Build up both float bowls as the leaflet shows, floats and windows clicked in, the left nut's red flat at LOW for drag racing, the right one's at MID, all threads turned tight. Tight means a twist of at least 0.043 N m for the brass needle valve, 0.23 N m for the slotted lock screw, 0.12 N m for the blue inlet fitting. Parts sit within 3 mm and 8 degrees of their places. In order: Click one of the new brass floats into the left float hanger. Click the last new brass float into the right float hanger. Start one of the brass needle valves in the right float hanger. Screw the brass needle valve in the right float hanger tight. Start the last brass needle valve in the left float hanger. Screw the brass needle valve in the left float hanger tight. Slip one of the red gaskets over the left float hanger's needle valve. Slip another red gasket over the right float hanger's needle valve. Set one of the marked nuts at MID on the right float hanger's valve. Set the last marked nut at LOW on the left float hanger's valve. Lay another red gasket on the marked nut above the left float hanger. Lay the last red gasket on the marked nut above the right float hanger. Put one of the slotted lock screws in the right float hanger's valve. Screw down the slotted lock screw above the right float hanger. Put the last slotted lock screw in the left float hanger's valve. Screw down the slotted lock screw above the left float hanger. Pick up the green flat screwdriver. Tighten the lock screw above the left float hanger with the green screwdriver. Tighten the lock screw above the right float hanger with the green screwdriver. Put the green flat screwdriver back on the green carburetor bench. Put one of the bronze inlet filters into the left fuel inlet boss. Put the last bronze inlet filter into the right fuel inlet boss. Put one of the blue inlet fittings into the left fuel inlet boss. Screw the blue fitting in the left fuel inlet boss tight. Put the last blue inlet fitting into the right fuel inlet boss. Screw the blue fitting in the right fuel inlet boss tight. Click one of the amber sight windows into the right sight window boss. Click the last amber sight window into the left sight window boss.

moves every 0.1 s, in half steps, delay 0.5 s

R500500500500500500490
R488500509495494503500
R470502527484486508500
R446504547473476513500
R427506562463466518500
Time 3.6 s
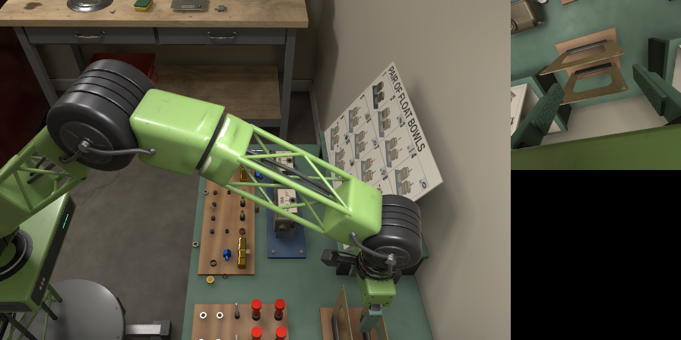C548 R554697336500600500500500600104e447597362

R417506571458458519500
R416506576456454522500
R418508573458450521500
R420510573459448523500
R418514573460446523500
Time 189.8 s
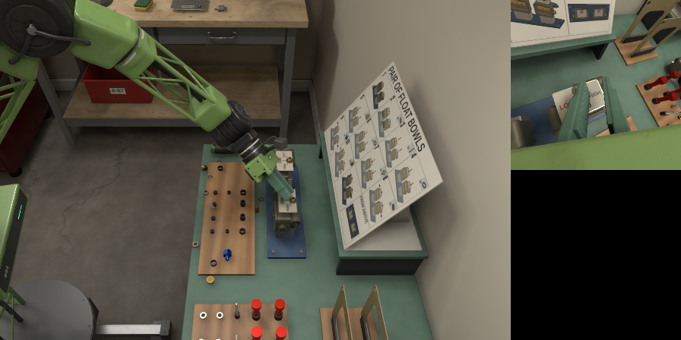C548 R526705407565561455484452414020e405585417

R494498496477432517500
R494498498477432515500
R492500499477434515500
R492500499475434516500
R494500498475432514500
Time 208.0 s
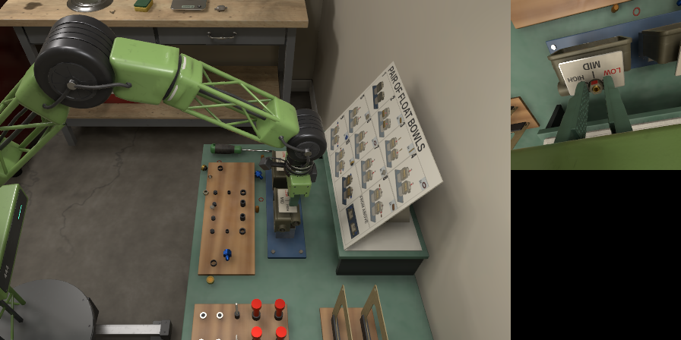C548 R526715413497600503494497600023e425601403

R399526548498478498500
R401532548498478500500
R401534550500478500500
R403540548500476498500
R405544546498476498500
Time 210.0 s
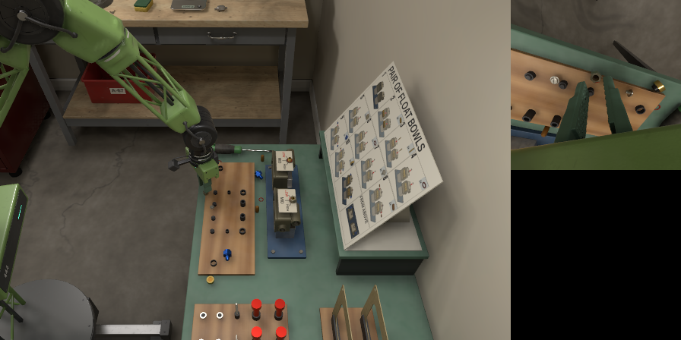C548 R465740443500600500446500584023e400583424

R500514500
R500508500
hold
hold
R500500500500500500487
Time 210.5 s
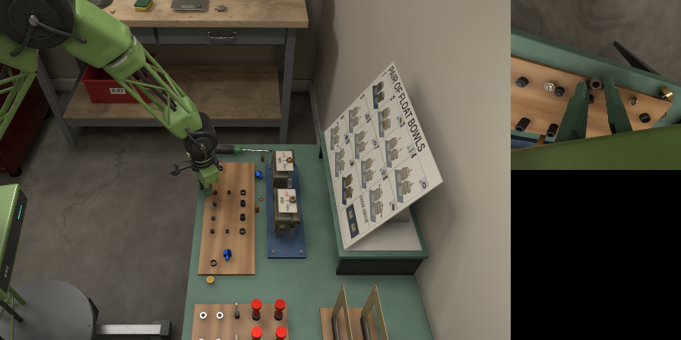C548 R465745443500600500446500584023e404585425

hold
hold
hold
hold
R500500500500500500494
hold
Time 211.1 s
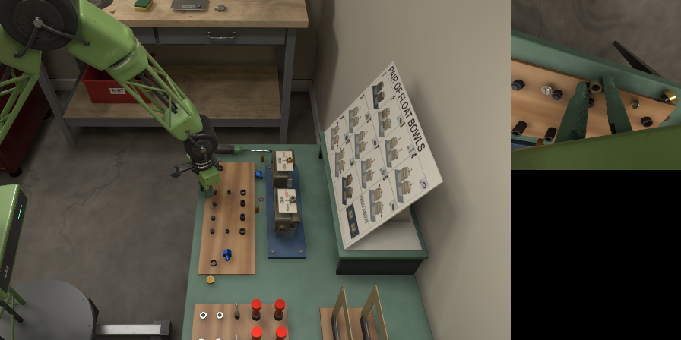C548 R465747443500600500446500584020e405587425

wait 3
R502472500500498500500
R510446499500492500500
R538430504500470498500
R573432507500446500500
R589434508500434500500
R591436508500430500500
R593438510500428500500
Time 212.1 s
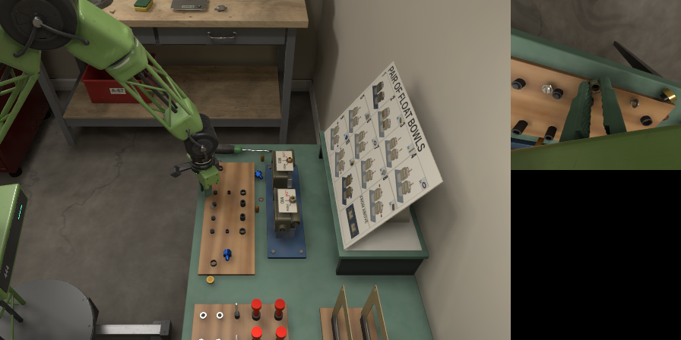C548 R465745443500600500445500584015e404585425

R597444508500428500500
R599450508500428500500
R601452510500428500500
R601456510500428498500
R601462510500430498500
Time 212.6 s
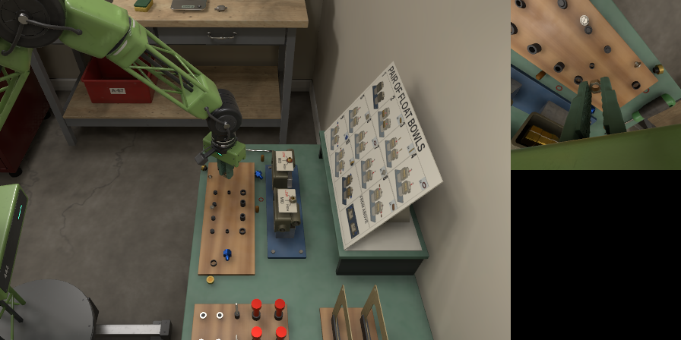C548 R483726445500600500412500547015e402584422

R589476508500440498500
R571492508500452498500
R540512503500472498500
R516528501500490500500
R504522500
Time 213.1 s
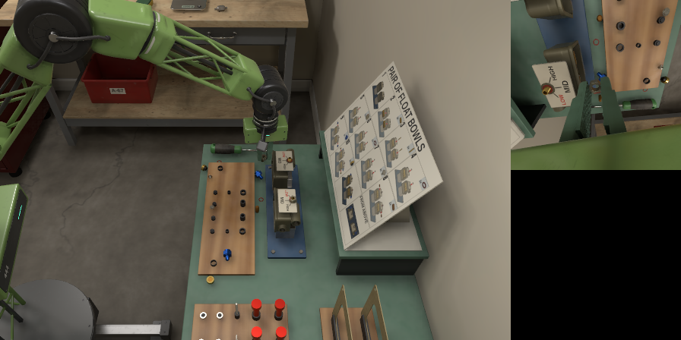C548 R511711447500600500402500479015e413592422

hold
hold
hold
R500502500
R500506500498500502500
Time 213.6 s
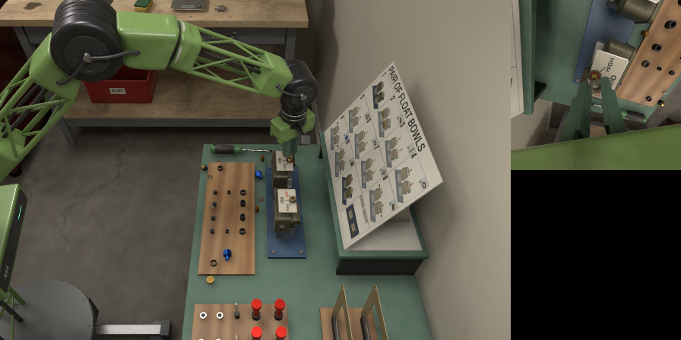C548 R526710449500600500416500445015e423603424

R500508500496500504500
R500512500
R500510500
R500510500
R500512500
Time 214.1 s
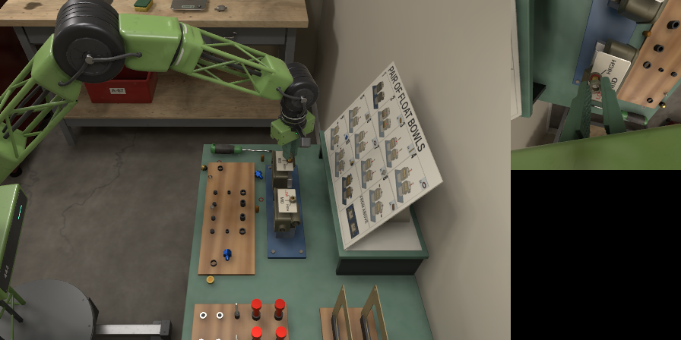C548 R526712449500600499416500445015e423603424

R500512500
R500508500
R500506500
R500500500
hold
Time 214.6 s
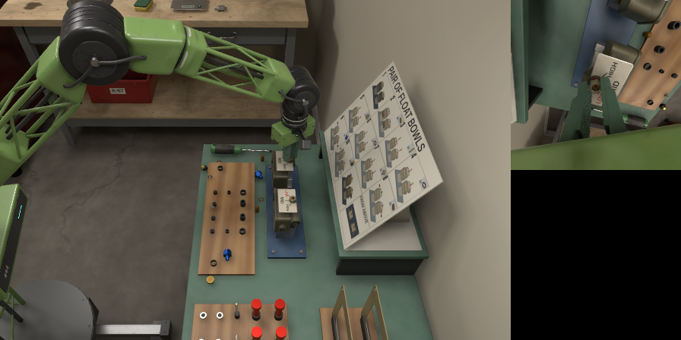C548 R526715449498600498416497445015e425605424

hold
hold
hold
hold
hold
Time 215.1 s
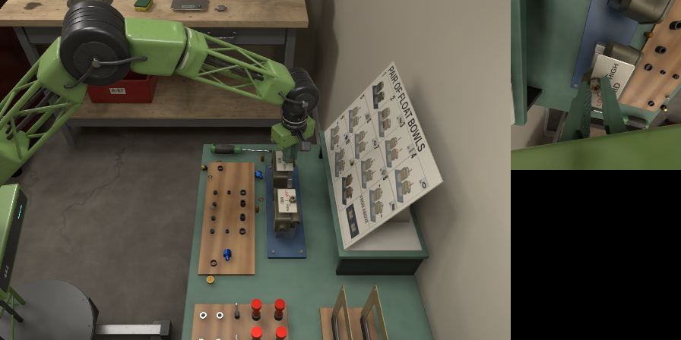C548 R526716449498600498416497445015e425605425

R500500500500500500510
R500500500498500500507
hold
hold
hold
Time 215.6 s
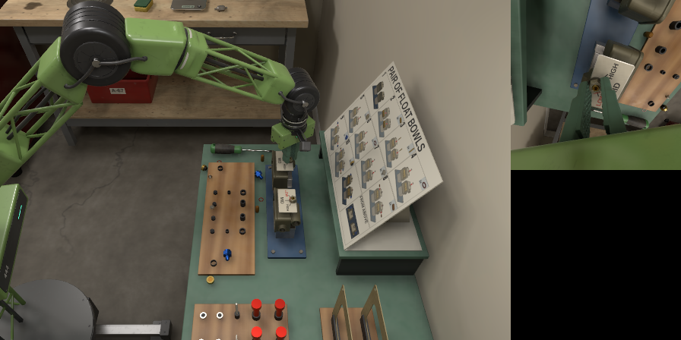C548 R526716449498600498416497445015e425605425

hold
R494478504502502500500
R485458511502504500497
R452464529500512498500
R421488547500520498500
R403498556502524496500
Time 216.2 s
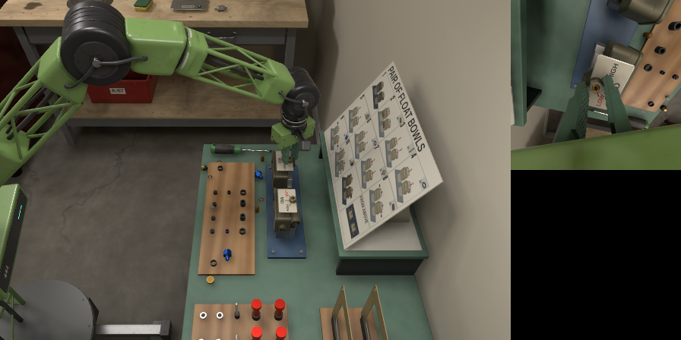C548 R526716449498600497416497445023e425606425

R403508554502526496500
R405526552502528498500
R411542552502528500500
R417556547502528502500
R423568543500526502500
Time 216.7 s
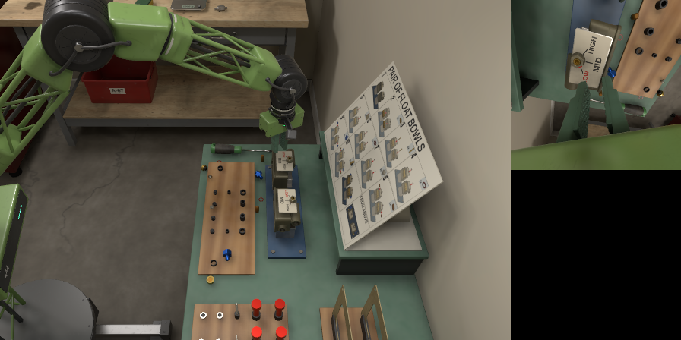C548 R519710454499600498413498451020e416597427

R426576541500526502500
R430572538500524502500
R444566532500520502500
R459560523500514502500
R477550511
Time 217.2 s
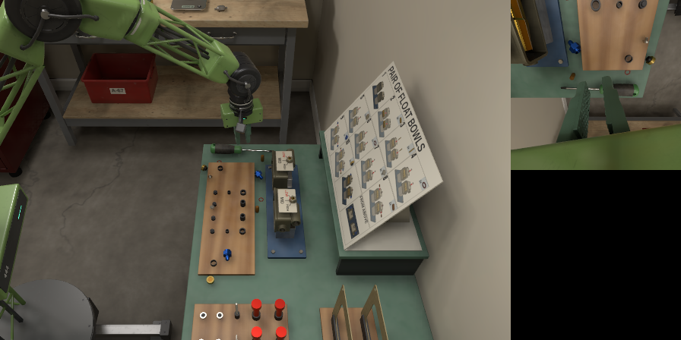C548 R490718470501600500402501478020e403587435

R492536504500502500500
R500520500
hold
hold
hold
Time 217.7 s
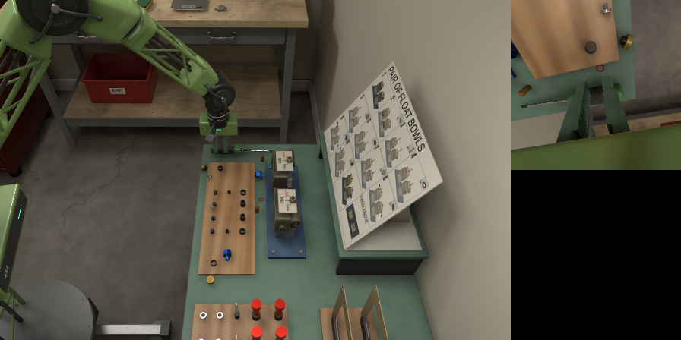C548 R474738479500600499400500499020e402591444

hold
R498514500
R498528500
R500530502
R500522500
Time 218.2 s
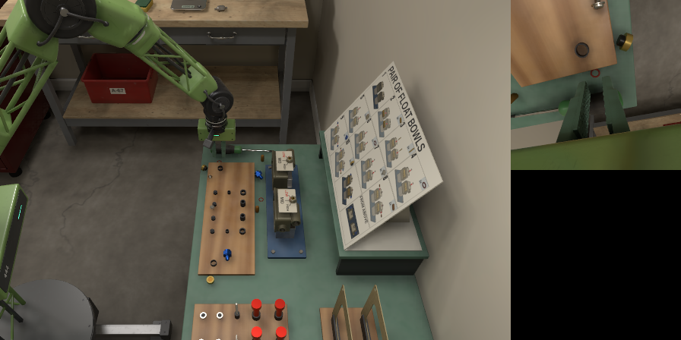C548 R473743479500600499400500500020e404593446

R500514500
R500506500
R500502500
R500504500
hold
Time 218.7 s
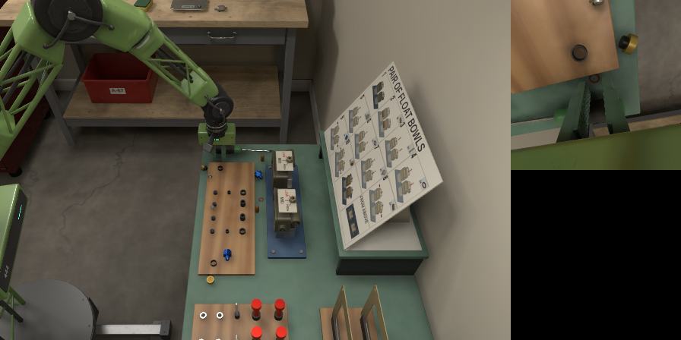C548 R472748480500600499400500500020e406595447

R500504500
R500504500502500500497
hold
hold
hold
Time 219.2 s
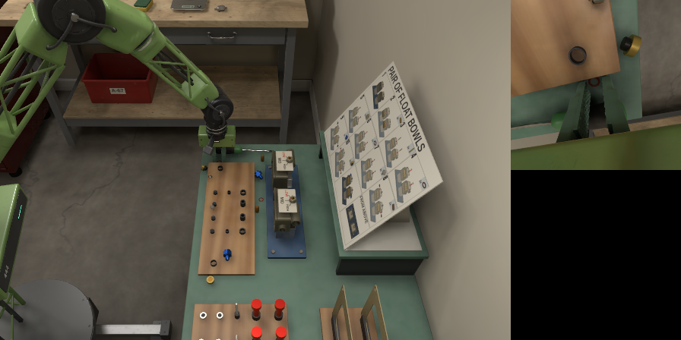C548 R472750479500600499400500500019e408596448

hold
R500504500500500500496
hold
hold
hold
hold
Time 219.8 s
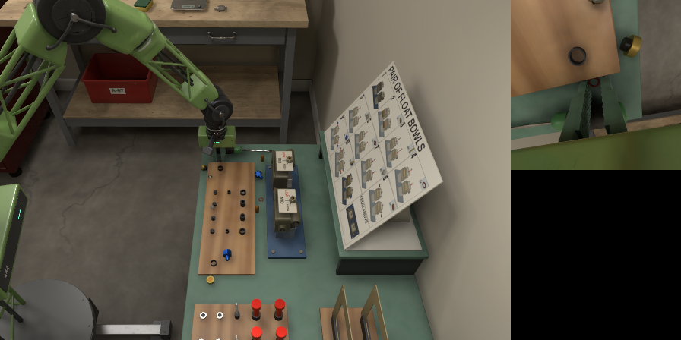C548 R472750479500600500400500500016e408596447

hold
R502476500
R508448496
R529426480
R554420465
R567418456
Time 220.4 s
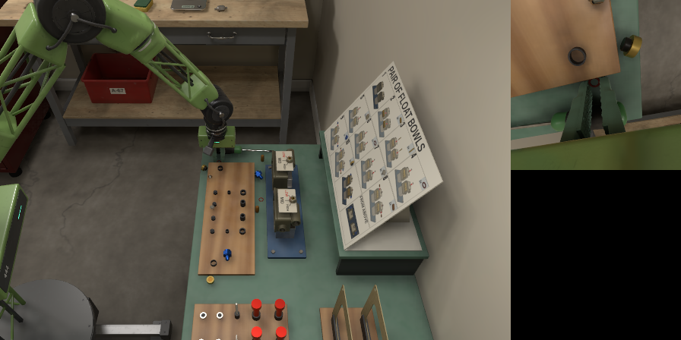C548 R472750479500600500400500500014e408596447

R571420453
R577428453
R585434451
R591446452498502500500
R597456454
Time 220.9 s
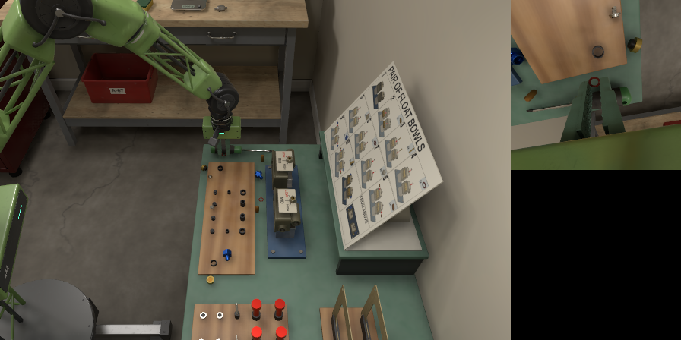C548 R479735475500600500400500500014e404591441

R599464456500500500500
R597472456
R582486463
R562500474
R535518486
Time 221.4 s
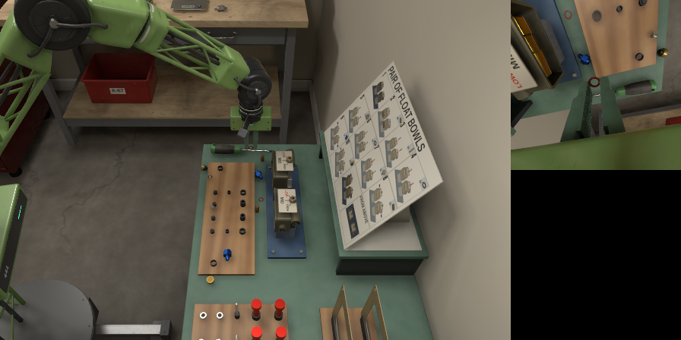C548 R501716462500600500400500500014e409591431

R514528495
R502520500
R500508500
R500500500
hold
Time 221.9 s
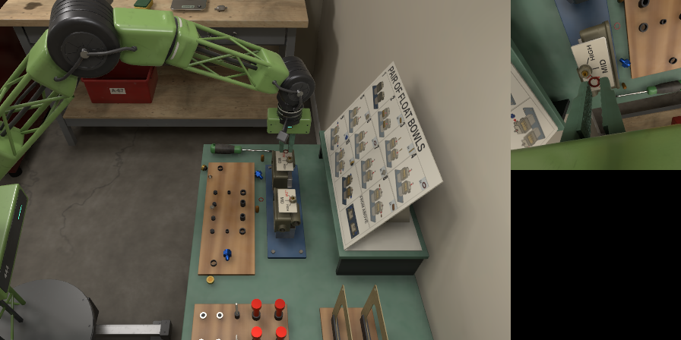C548 R525709451499600500400499500014e422602425

hold
R500504500500498500500
R500506500502498502500
R500506500
R500506500
hold
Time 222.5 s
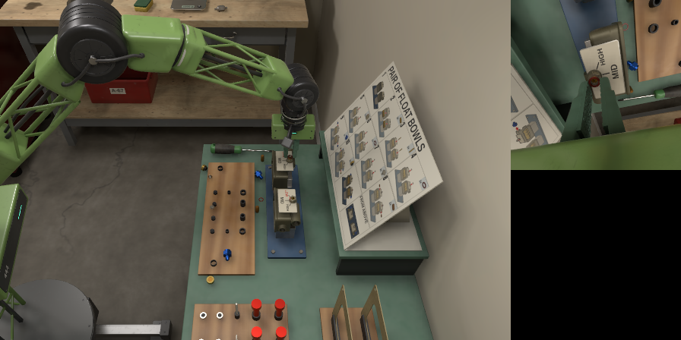C548 R527713450500600500400500500014e424604425

hold
R500502498
hold
hold
hold
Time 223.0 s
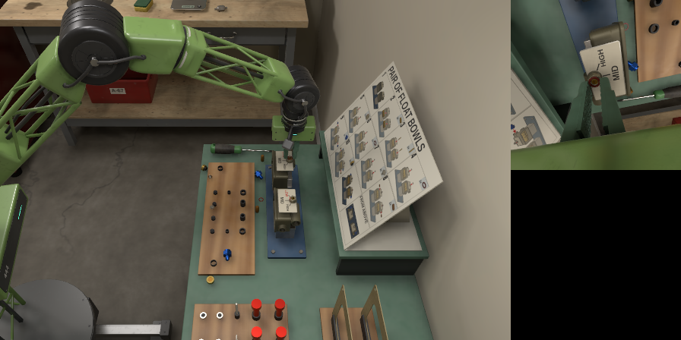C548 R527714451499600501400499499014e424605424

hold
hold
hold
R500504498500500500505
hold
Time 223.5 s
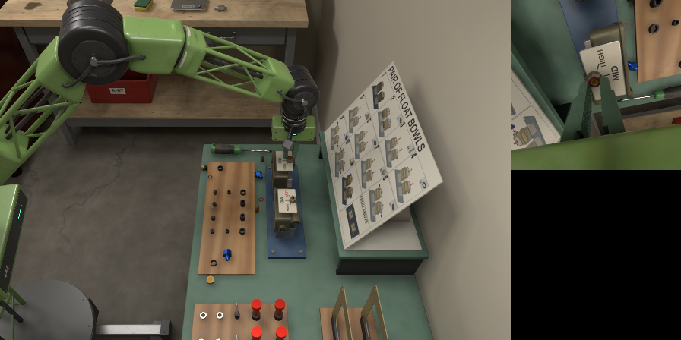C548 R526714450499600501400499499014e424605424

R500504500
hold
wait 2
R500500500
R500494500
R500494496
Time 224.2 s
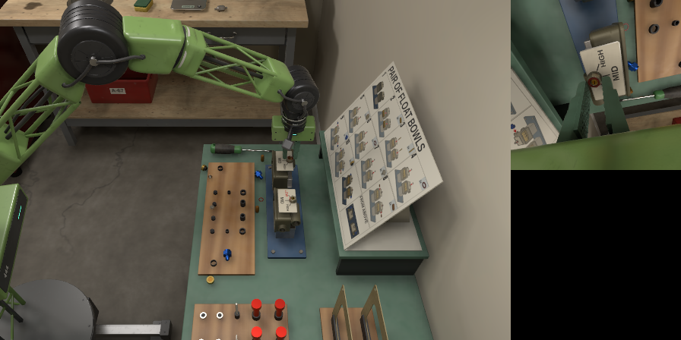C548 R527714450499600501400499499019e424605424

R501496492
R502500494
hold
R500500500500500500481
hold
hold
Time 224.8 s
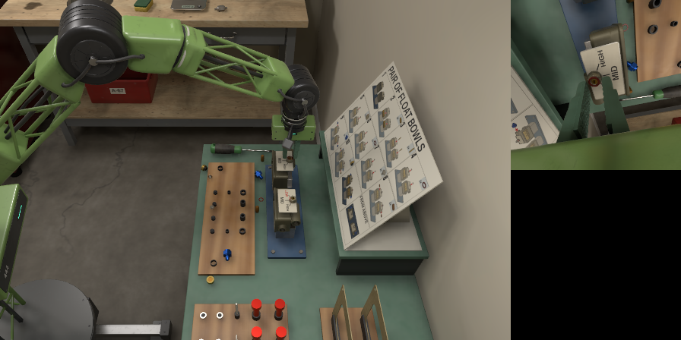C548 R526713450499600501400499499019e424604424

hold
hold
hold
hold
R500502500
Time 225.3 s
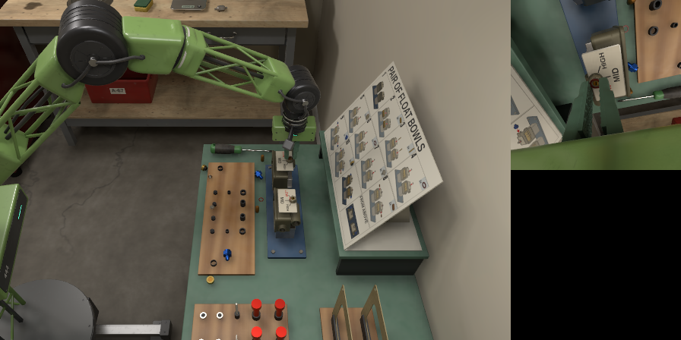C548 R527713449499600501400499499006e424604424

hold
R500504500
R500504500
R500504500
hold
R500502500
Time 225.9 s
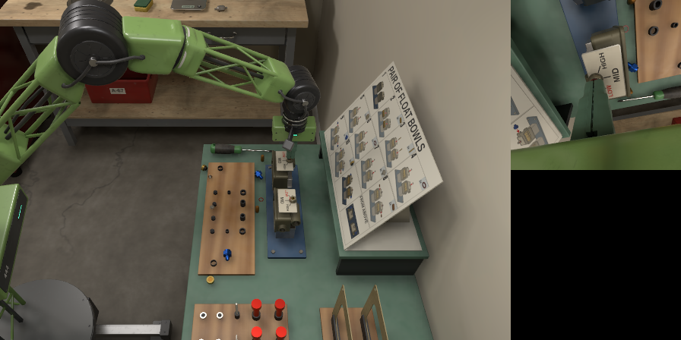C548 R527713449499600501400499499000e424604424

R500504500
R498504500
hold
hold
R498500500
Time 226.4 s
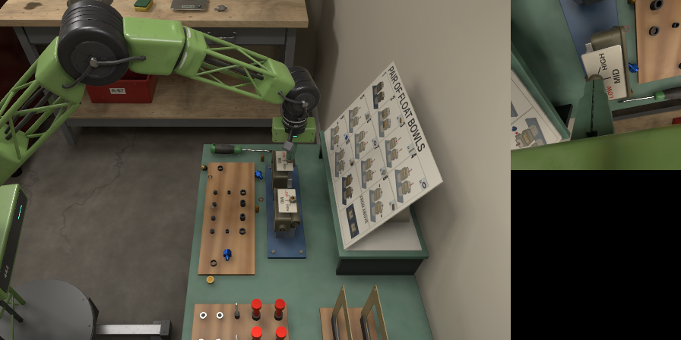C548 R527714449499600501400499499000e424605424

R498494500
R500488500500500500522
R502484500
R502484500
R500484500
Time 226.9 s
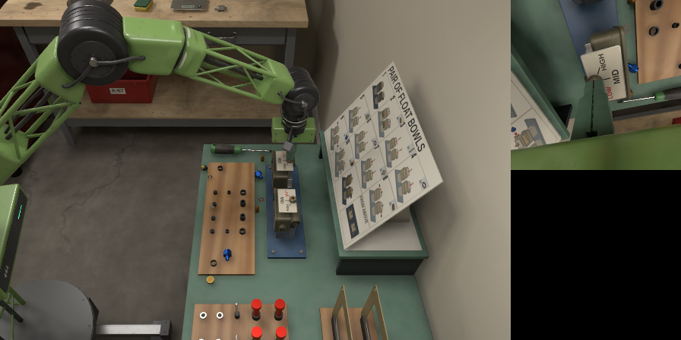C548 R526715449499600501400499499000e424605424

R500486500
hold
hold
R500500500
hold
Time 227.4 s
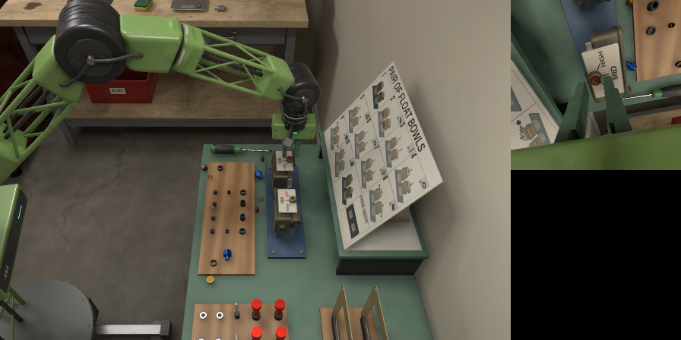C548 R526711449499600501400499499022e423604424

R500498500498500500500
R492490499490496497500
R482484497477492491478
R468486496463486486500
R462494494453478483500
R458496495449472479500
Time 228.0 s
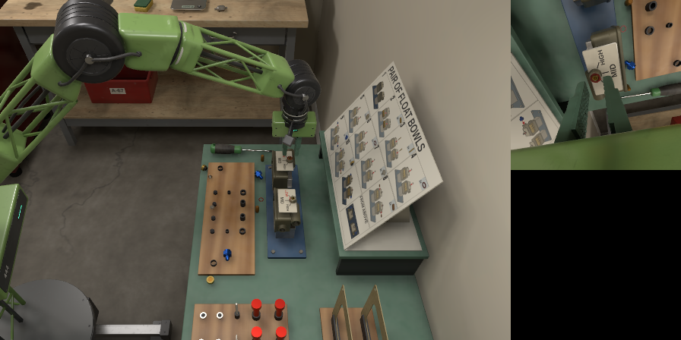C548 R526709449499600500400499499022e423603423

R458498495451470479500
R462502494455466479500
R468508494457464481500
R470512494461462482500
R476520494467458484500
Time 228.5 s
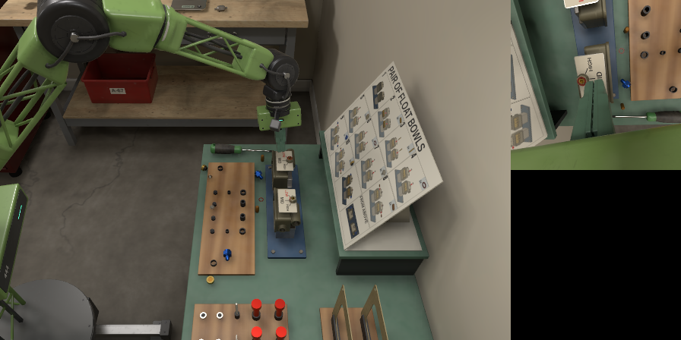C548 R519707448512595471402508484000e415597431

R479522489471458488500
R483528489475458490500
R487534491479456491500
R489536491486456495500
R491540491490458499500
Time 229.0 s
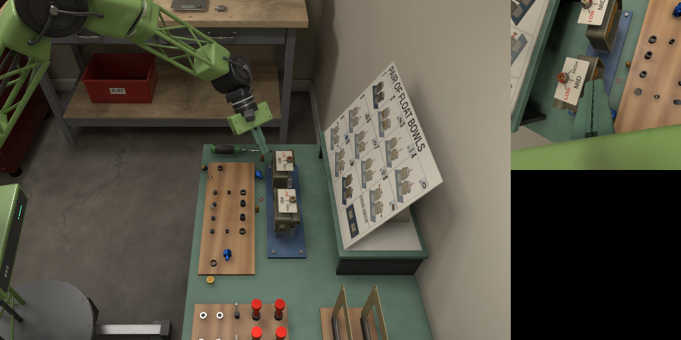C548 R510709446543573447415512448000e403590441

R493544488492458503500
R493546488494458504500
R491544489496460506500
R491544491499460508500
R493546488503462510500
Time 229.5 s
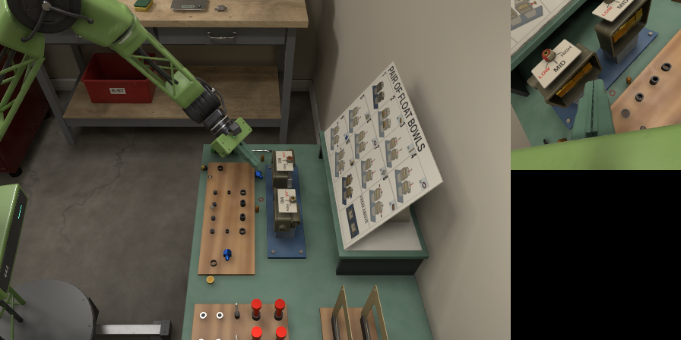C548 R506718443569559458445505417000e400587441

R493546488503466510500
R499542492501470510500
R508538496501478508500
R518532495502490504500
R522524499502496502500
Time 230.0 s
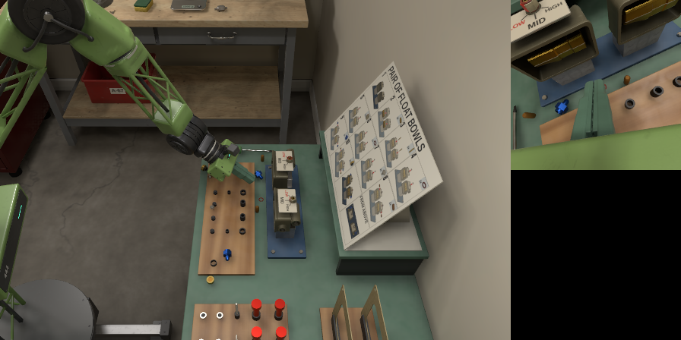C548 R504730440577562484481499402000e405588433

R514510501
hold
R500500500
hold
R504502500
